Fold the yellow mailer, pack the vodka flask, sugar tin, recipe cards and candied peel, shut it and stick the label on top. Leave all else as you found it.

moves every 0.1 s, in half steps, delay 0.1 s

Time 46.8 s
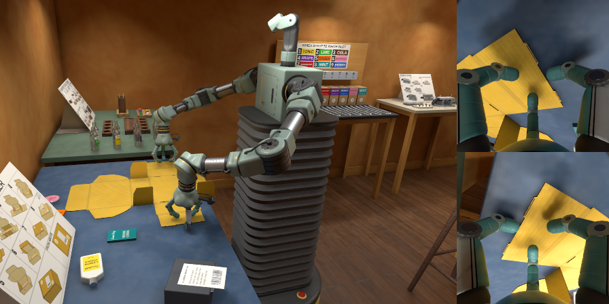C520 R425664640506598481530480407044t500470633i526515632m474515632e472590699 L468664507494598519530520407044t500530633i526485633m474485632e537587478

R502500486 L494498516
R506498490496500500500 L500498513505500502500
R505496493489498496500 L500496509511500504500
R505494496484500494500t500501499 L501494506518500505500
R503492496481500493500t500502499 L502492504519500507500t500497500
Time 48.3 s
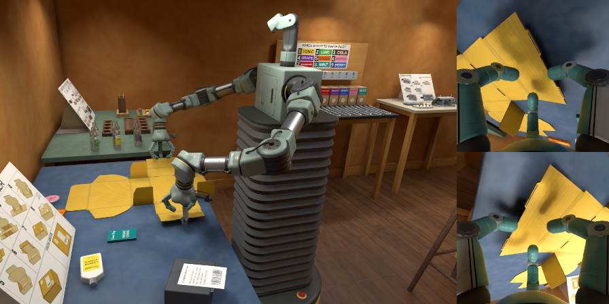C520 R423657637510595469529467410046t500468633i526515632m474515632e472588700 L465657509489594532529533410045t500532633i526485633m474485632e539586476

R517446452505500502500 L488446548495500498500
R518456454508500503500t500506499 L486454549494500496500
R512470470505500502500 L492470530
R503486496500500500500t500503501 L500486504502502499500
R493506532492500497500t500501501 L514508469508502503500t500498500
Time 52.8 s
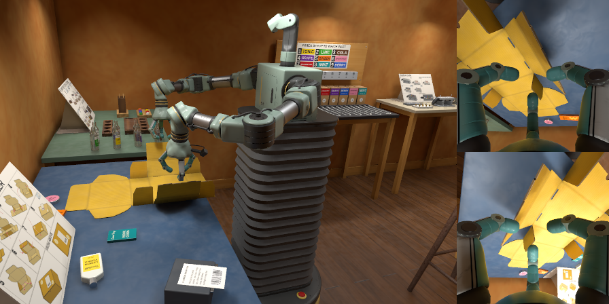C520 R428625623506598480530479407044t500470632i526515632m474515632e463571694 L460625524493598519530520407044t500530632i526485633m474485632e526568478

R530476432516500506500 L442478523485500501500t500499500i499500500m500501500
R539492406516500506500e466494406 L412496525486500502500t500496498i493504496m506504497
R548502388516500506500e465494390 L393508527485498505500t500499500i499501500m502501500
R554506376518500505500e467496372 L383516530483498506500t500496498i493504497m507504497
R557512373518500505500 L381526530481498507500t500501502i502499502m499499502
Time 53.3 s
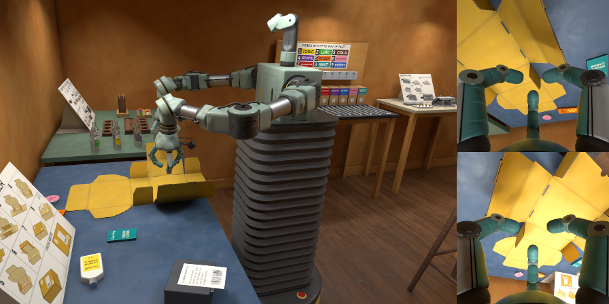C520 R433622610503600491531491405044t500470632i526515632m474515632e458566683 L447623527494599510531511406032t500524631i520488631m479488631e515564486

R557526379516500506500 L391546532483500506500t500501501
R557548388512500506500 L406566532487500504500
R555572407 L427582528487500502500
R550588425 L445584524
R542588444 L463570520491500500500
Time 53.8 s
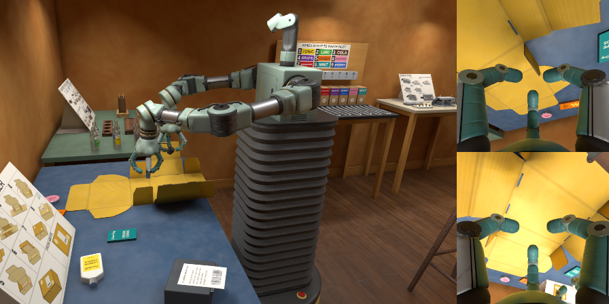C520 R443630589500600500531500405044t500470632i526515632m474515632e454567660 L428633532492600500531503405034t500525632i522487633m478488633e500568505

R534574459500500500500 L478554515
R522548476 L489532510
hold
R507510497
hold
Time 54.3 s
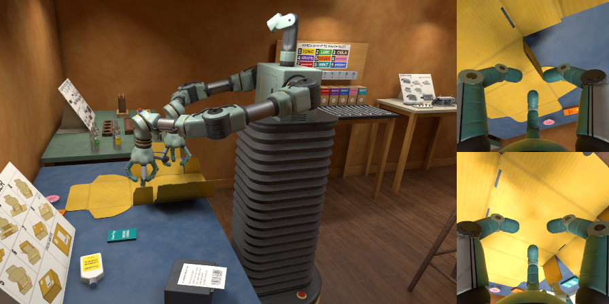C520 R448642582500600500531500405044t500470632i526515632m474515632e456576652 L424642535492600497531500405034t500525632i522487633m478488633e496574516

hold
hold
R503528501505500502500 L504514498t500499500m501500500
R502560499511500504500 L505532496t500496499i496503498m505503498
R502592499516500506500 L505546496t500496500i497502500m503502500
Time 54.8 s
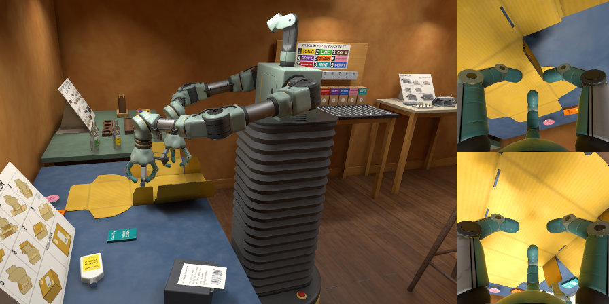C520 R448642582500600500531501405044t500470632i526515632m474515632e456577651 L423642535492600497531500405034t500525632i522487633m478488633e496574516

R502606499519500507500 L505548497t500496500i496502500m504502500
R502598499519500507500 L504540498t500499500i497501499m503502499
R503582501514500506500 L504532500t500494497i490506494m510506494
R503560501509500505500 L504520500t500497500i496502500m504502500
R501542502 Lt500497501i498501502m502501502
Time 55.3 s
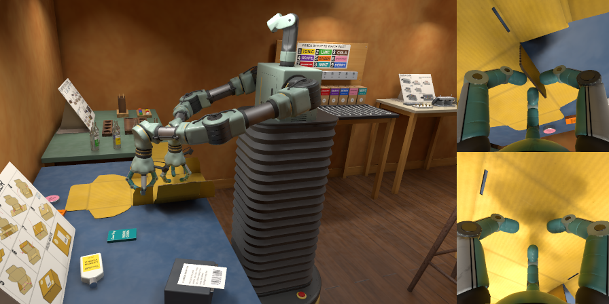C520 R448662582496599512531513406044t500470632i526515632m474515632e460586643 L424652534492600497531500405016t500518631i514492629m487493630e496579518

R502526504 Lt500498502i499501503m501500503
Lt500497501i497502501m503502501
Lt500496500i496502500m504502500
R502508504i500501502m500501502 Lt500495500i496502500m504503500
Lt500495500i496502500m504502500
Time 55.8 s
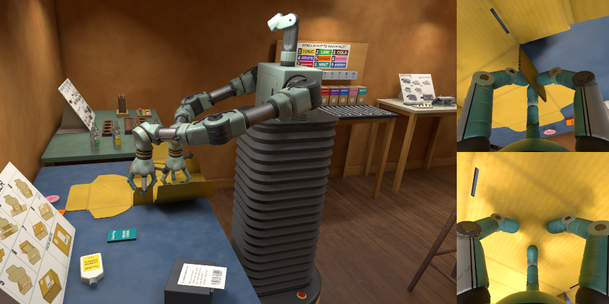C520 R448665582495599513531514406044t500470632i526514631m474514631e462589642 L424653534492600497531500405009t500513632i511494632m490494632e496580519

L504498503t500496500i496503500m504503500
Ri500501503m500501503 L507496505t500501500i496503500m499500500
Rm500502503 L511494510i496503500
Ri500502503 L519490513499500503500t500495497i495503496m506504496
Ri499502503 L527486514t500488492i488507488m515509488
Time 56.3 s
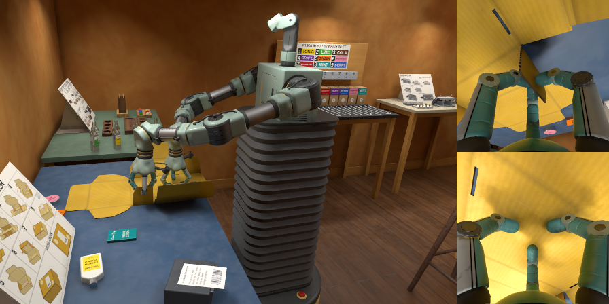C520 R448665582495599512531513406043t500470632i526514631m474514632e462589642 L424652534492600497531500405004t500513633i506496633m491495633e496580518

L536484514498500505500t500482487i483511480m521512480
Ri499503504m499503503 L544486512498500505500t500483486i481512478m522513478
L549488514498500505500t500483487i482512480m520513480
R501508506503500501500 L553490519498500505500
Rm496502503 L555496522498500505500
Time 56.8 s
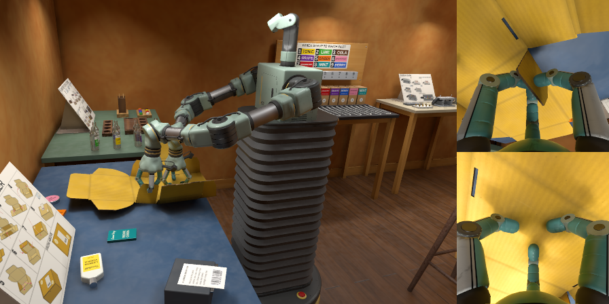C520 R448665582496599512531513406042t500470632i526514632m477515632e462589642 L431651536488599496531500405000t500510632i505495632m494495632e500580510

L559504525498500505500i482513480m520513479
R498510505i499504504m494502504 L560512527500500504500e523508469
Ri499505504m493502504 L560522529500502504500e523514474
Ri499506504 L557534526500502504500e523520478
Rm492502503 L553542523
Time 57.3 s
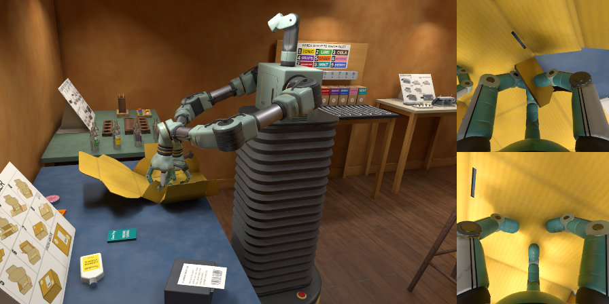C520 R448665582496599513531513406041t500470632i526513632m477515632e462589642 L439650539483598494532499405000t500510632i504495632m494495632e505579503

R497510504 L544548519501502502500
Ri501507503m492501503 L536550516501502502500
L527548509
R496506502t500504500i498502502m499498502 L518542505
R497480508497502499500t500505498i494497498m505496498 L510536502
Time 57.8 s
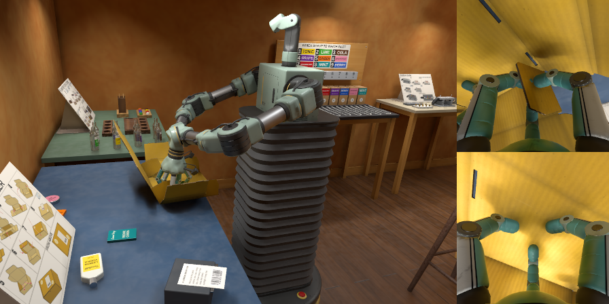C520 R448665582495599513531514406043t500470632i525514633m474516632e462589642 L447655542480598493531500405001t500510631i504494632m494495632e509583500

R500450518492502497500t500511496i486492493m513492493
R503412530484500494500t500515492i480487486m521488486
R510384540480500496500t500512495i485491490m516491490 L504508503500500500500
R525384557479500503500t500493504i510506506m492505506
R537400573480500514500e487458617
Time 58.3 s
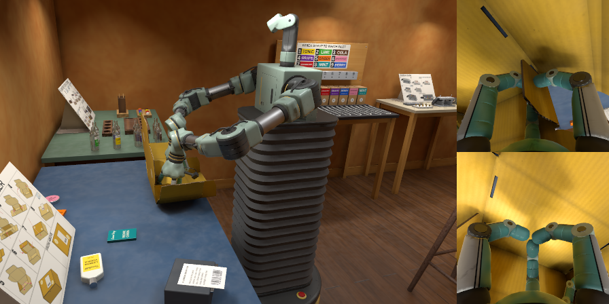C520 R448653586497600505531506405005t500486626i507503623m491505623e458584650 L447658542480598494531500405000t500510631i504495632m494495632e509585499

R548430590481500525500
R556456602483498535500
R559476605485500538500
R558486598487500537500
R549490579488500530500
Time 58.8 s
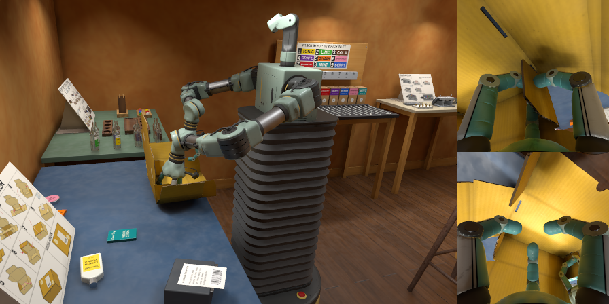C520 R455643600482598495531501405035t500474632i522513632m478513632e458578673 L448658542480598494532500405000t500510631i504495632m494495632e510585499

R537492558493500521500
R523494533495500513500
hold
hold
hold
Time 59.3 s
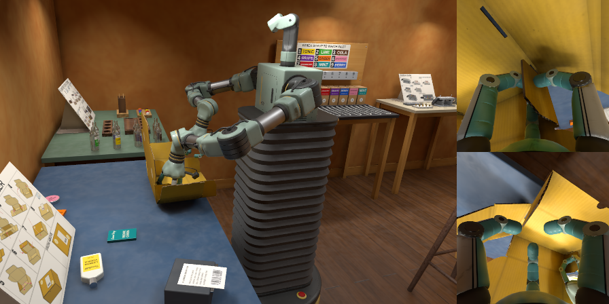C520 R462641611467594489531500405035t500474632i522513632m478513632e461580684 L448658543480598494532500405000t500510631i504495632m494495632e510585499

hold
R495516503500496500500t500503500i498498500m502499500
R487536506500494500500t500505499i495497498m504497498
R481550507500494500500t500504500i498498500m502498500
R481552502500494500500t500504500i496498500m504498500
R484544499m503498501
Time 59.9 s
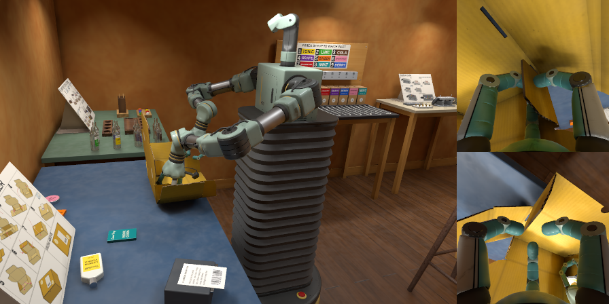C520 R460645612468594489533500406028t500478632i519511631m480511631e463583686 L448658542480598494531500405000t500510631i504495632m494495632e510585499

R488536497t500505497i491495495m509495495
R492524497t500501500i499499500m501499500
Rt500504497i493496496m507496496
Rt500498502i502501503m498502503
Rt500502501i499500502m501500502
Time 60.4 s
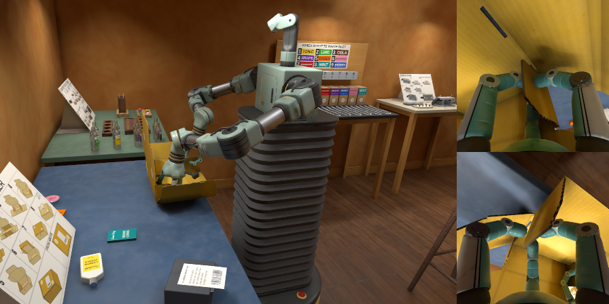C520 R457652612468594488535500406017t500482631i514508630m486508630e465587687 L448658543480598494532500405000t500510631i504495632m494495632e510585499

Rt500502502i499499503m501499503
Rt500504501i497498501m503498501
Rt500504500i496498500m504498500
Rt500505500i496498500m504498500
Rt500504500i496498500m504498500
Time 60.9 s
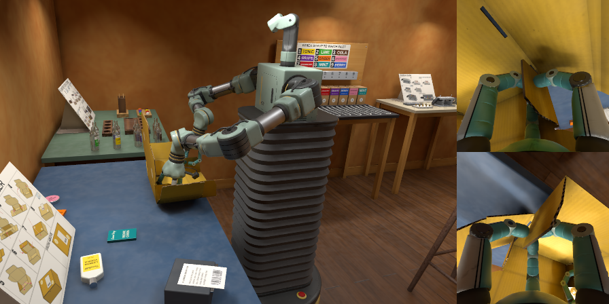C520 R457653612468594488535500406011t500485632i512506633m488507633e465587687 L448658543480598494532500405000t500510631i504495632m494495632e510585499

Rt500504500i496497500m504497500
Rt500499500i496497500m504497500
Ri495497500m500499500
Rt500508495i491494492m509494492
Rt500516489i483490482m517490483
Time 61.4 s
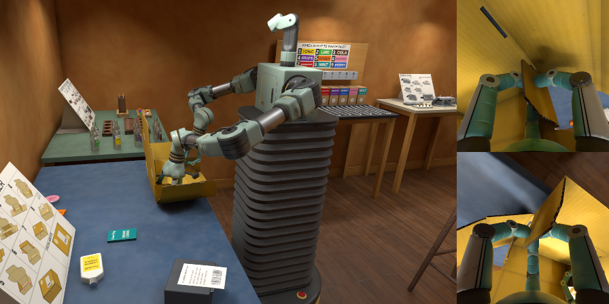C520 R457652612468594488535500406003t500487633i507504634m493504633e465587687 L448658543480598494532500405000t500510631i504495632m494495632e510585499

Rt500521484i478487473m523487474
Rt500519485i479486475m522487476
Rt500519485m523486476
hold
hold
Lt500483487m520513480
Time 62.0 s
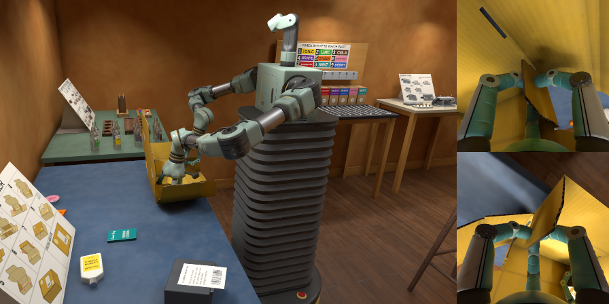C520 R457653612468594488535500406000t500491632i505505632m494505632e465587687 L448658543480598494531500405000t500510631i504495632m494495632e510585499

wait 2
R502502499502500499500
R500506496503500496500
R495506494505500491500
R488506493506500486500
R478506491507502483500
R470508488507500479500
R463510487507502479500
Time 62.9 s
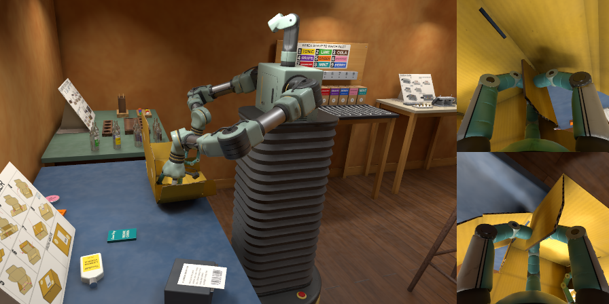C520 R457653611473596490535500406000t500491632i505505632m494505632e464586685 L448658543480598494531500405000t500510631i504495632m494495632e510585499

R457512485507500479500
R455516484508500480500m522485476
R455522484508500480500 Lm520513479
R453528485507502481500
R455534484507502481500
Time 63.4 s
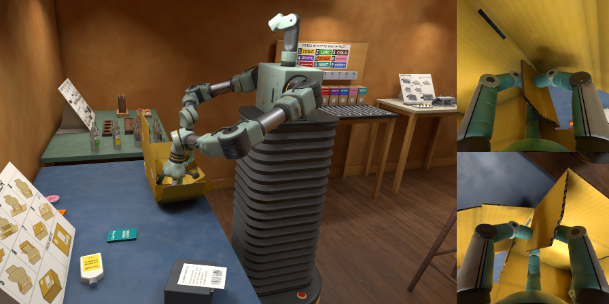C520 R450653608486599495535500406000t500491631i505506632m495506632e461583680 L448658542480598494532500405000t500510631i504494632m494495632e510585499

R460540486507502481500
R467542487507502481500
R475542490507502481500
R480540492507500481500
R486536494505500487500
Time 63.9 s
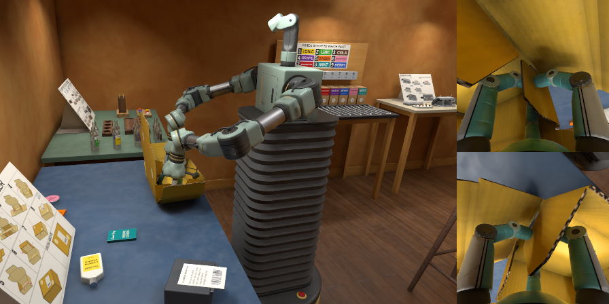C520 R442659606498600500535500406000t500491631i505506632m495506632e460584672 L448658542480598494532500405000t500510631i504494632m494495632e510585499

R491532495
R494522496
hold
hold
hold
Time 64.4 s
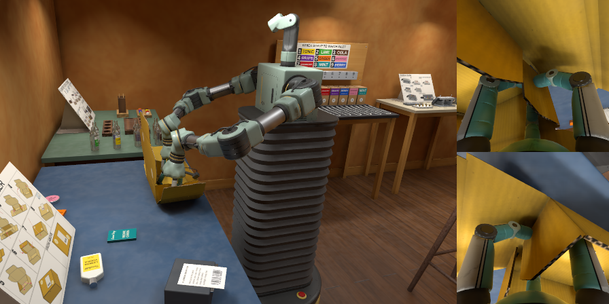C520 R441663605505600502535500406000t500491631i505506632m495506632e460587668 L448658542480598494532500405000t500510631i504494632m494495632e510585499

hold
R501504502500498500500 L503506501494494512500t500482485i480514477m522514476
R500502504500494500500 L503508501491488522500t500481484i480515476m522515475
L505510502486486536500
L505510502484490541500
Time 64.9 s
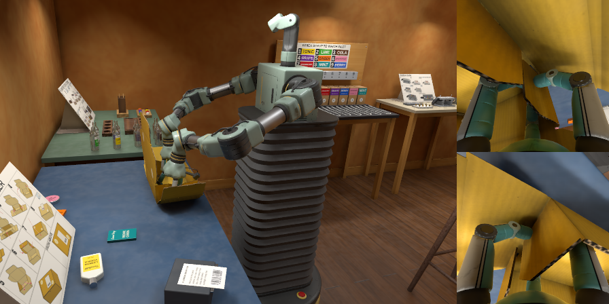C520 R441664605505600502536500407000t500491631i505506632m495506632e460587668 L448659542476597491534500406000t500510631i504495632m494495632e510585499

L503506501481496544500
L503506501482498546500
L502504499481500544500
L502504499483500544500
L502504499484500541500
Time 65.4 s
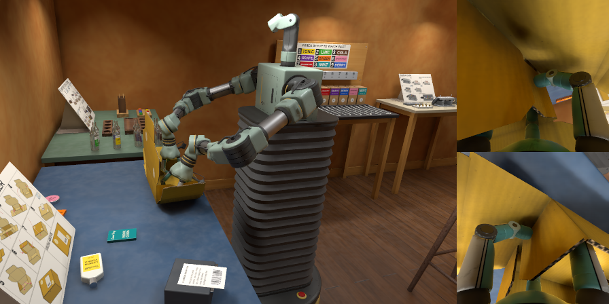C520 R440663605505600502537500407000t500491631i505506632m495506632e460587668 L448659542454587481538500407000t500510632i505495632m494495632e515592498

Rt500514490i483488483m517488483 L503504501485500538500
Rt500505497i493495495m507495495 L502506499489500528500
Rt500499500i501500500m499500500 L500508500
Rt500498500i502501500m498501500 L500508500
Rt500496500i503502500m497502500 L502510499
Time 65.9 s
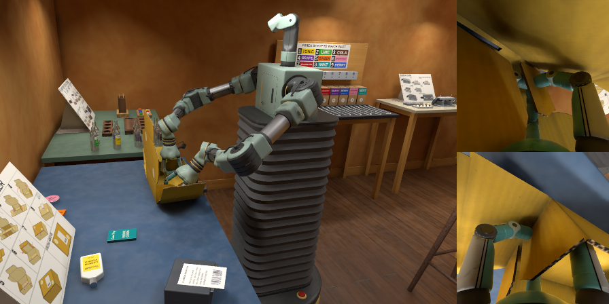C520 R440663605505600502537500407001t500491632i506506633m494506632e460587668 L447659542435572474537501407000t500510632i505495632m495495632e519598499

Rt500495500i503502499m497502499
R503496501t500494501i505502500m496502500
R503468501t500485501i514506500m489505500
R503436501t500476502i523510500m484507501
R501406502i524510499
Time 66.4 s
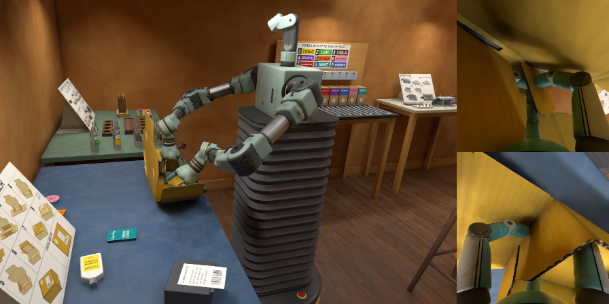C520 R440664606505600502537500407015t500482632i511509632m488509632e460587668 L447659543435572475537501407000t500510632i505495632m495495632e519598498

R496390502t500494500i520507498m491504500
R476388514495498503500t500504500
R449394531489500505500i500499501
R430412562485500505500t500503500i493497502m499500500
R422434591484500503500i491497502
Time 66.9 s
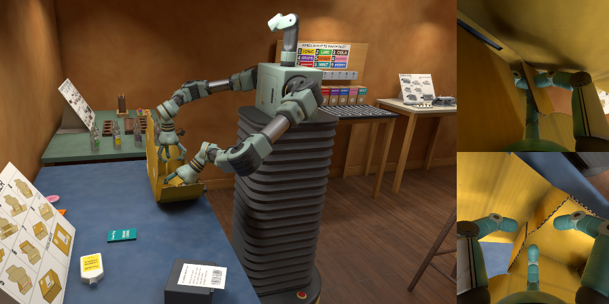C520 R438645607504600500538499407051t500469633i535518631m475515632e457575673 L447659543435572475536501407000t500510632i505495632m495495632e519598498

R426460618484500499500
R432478635486500498500
R438490643487500495500
R441496646489500496500
R444508642489500496500
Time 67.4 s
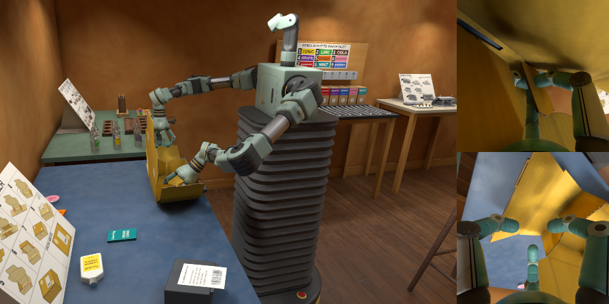C520 R424637627504599490537489408044t500470633i527515632m474515632e462572691 L447659543435572475536501407000t500510632i505495632m495495632e519598498

R448524632489500496500
R461544603
R472556571
R487548537
hold
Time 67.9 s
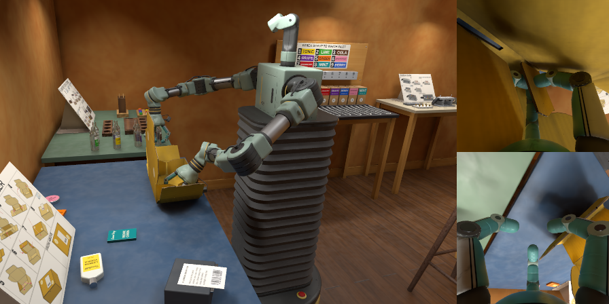C520 R415641649506598484537483409044t500470633i526515632m474515632e467574701 L447659543435572475536501407000t500510632i505495632m495495632e519598498

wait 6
R501496497
hold
hold
hold
R524518486500506500500
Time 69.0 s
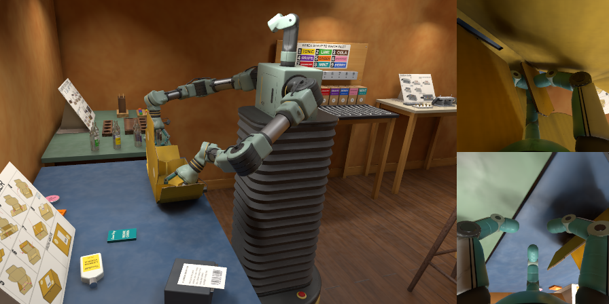C520 R413646652506598484537483409044t500470633i526515632m474515632e468576701 L447659543435572475536501407000t500510632i505495632m495495632e519598498

R546534471500510500500
R557528448
R553502430
R545468409
R543450395
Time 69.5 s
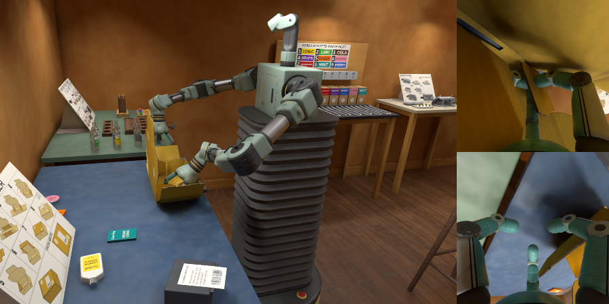C520 R421650645505598484533483407044t500470633i526515632m474515632e469579702 L447659543435572475536501407000t500510632i505495632m495495632e519598498

R543456386
R545472381
R546486383
R543494386
R537496402
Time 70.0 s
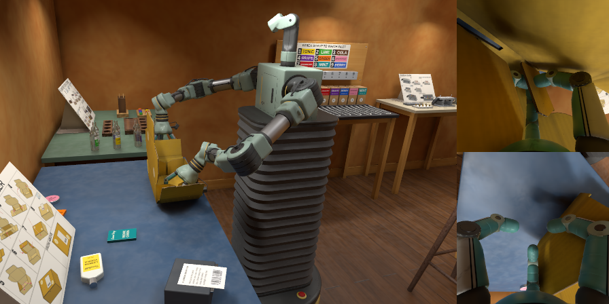C520 R428644624505598484533483407044t500470633i526515632m474515632e464577694 L447659543435572475537501407000t500510632i505495632m495495632e519598498

R530498419
R521498448
Ri499500500
hold
hold
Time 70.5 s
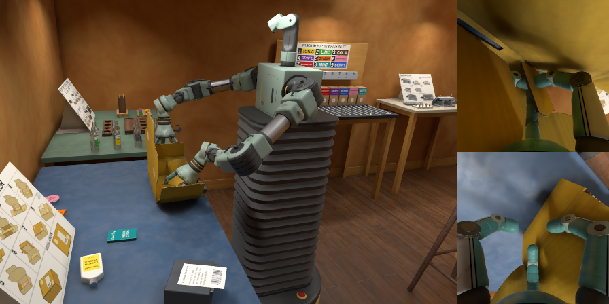C520 R433644612506598484533483407044t500470633i526515632m474515632e461578685 L447659543435572475537501407000t500510632i505495632m495495632e519598498

hold
R505498487
R508498476
R512498465
R515498462
R516502459503500501500
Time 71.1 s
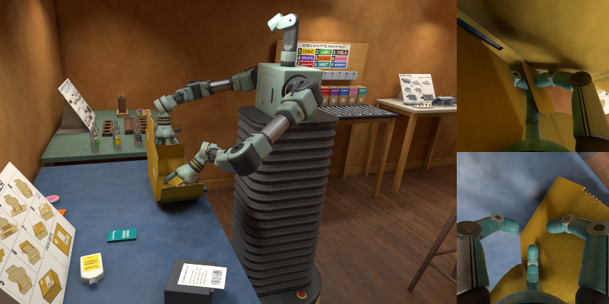C520 R433644610505598483533483407043t500470633i526514632m474515632e460578683 L447659543435572475537501407000t500510632i505495632m495495632e519598498

R518506458505500502500i500502501
R518514458510500502500m500503501
R518524458513500505500i501505502
R518538463515500504500i503507503m499506503
R513548472516500506500t500498500i505509504m497508504
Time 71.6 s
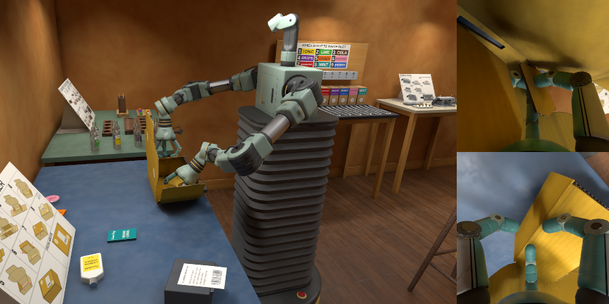C520 R435644604504599487533486407039t500470633i524509630m475511630e459578676 L447659543435572475537501407000t500510632i505495632m494495632e519598498

R511560481519500507500i506510505m495508505
R508566489521500507500i507508505m494506504
R505564496
R504564498m497501501
R501560502i501500500m498499500
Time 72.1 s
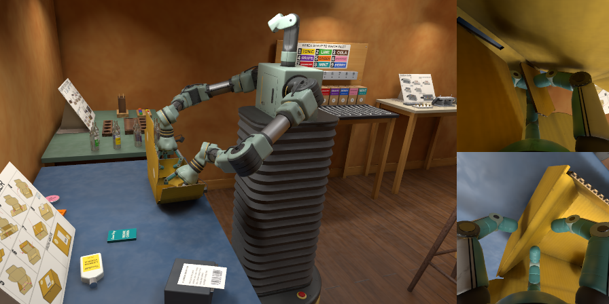C520 R437652600501600496534496406052t500468633i529520634m472520634e458582667 L448659542435572475537501407000t500510632i505495632m495495632e519598498

R501552502t500503500i497496499m503495500
R500536504i495494499m504493499
R499520507t500507497i488490495m512489495
R497506508t500512494i481487490m519487489
R496498511t500513492i480487487m520487487
